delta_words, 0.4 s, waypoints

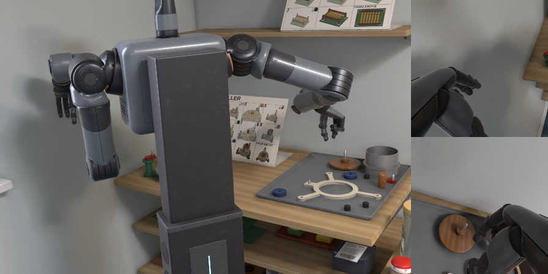R 454 571 1818, -2 100 0, 90 2 44, 15, tips 16 25 123, 25 68 125, 6 44 75, -13 40 67. L -488 382 1628, 0 100 0, 35 0 -94, 96, tips 17 13 122, 29 -106 123, 6 -107 125, -18 -107 121. Base. Camera 1530, -2 29 96, 100 7 0

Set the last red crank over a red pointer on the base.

R right 118 down 30 near 79 cw 19 tipright 1 open 1t500500500i500500500m500500500r500500499 L right 0 B500500500
